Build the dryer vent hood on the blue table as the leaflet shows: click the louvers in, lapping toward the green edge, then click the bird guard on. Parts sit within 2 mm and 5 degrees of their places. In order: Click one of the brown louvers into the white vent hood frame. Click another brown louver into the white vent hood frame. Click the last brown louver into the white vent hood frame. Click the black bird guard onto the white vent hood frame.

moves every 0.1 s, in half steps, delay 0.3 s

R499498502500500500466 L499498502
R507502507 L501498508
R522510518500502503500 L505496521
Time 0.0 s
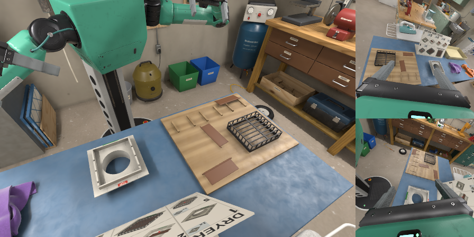C545 R424558343573559535563461433110e326597336 L525547417505551414404480482110e559574530

R544520531501504506500 L514494539
R565530543500506507500 L525492559
R579538550499506509500 L531492571
R584542554500506510500e548472463 L531490575
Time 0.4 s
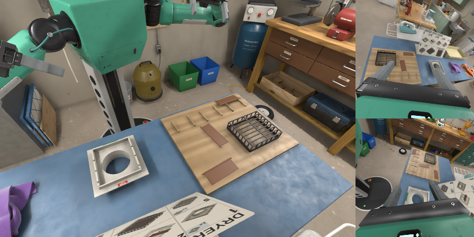C545 R427559344572560535563462432076e326596336 L526547419505551414404480482110e559574532

R585542552501508508500e590516455 L531492575
R588542552501508508500 L531494571
R588542552501506508500 L525494559
R587540553501506508500 L516492543
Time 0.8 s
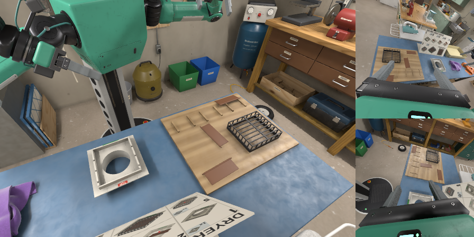C545 R444568354569565532563467430076e328587331 L532545433505551414404480482110e552572550

R587540553500508510500 L507494525
R587542553500508510500
R587542553502508508500
R586542552502508508500
